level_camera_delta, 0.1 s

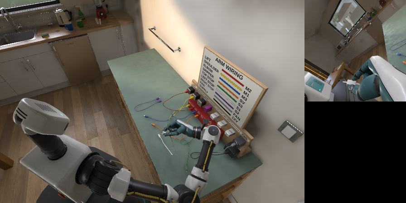R 24 704 458, -93 7 -37, -37 4 93, 1, tips 14 35 124, 16 57 126, 7 45 63, -10 43 56, -22 42 51. Base. Camera 1039, -5 72 69, 100 6 0

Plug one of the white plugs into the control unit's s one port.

R499453500500500500499t503516495i504482493m500500500r500501499l500500500 B500500500
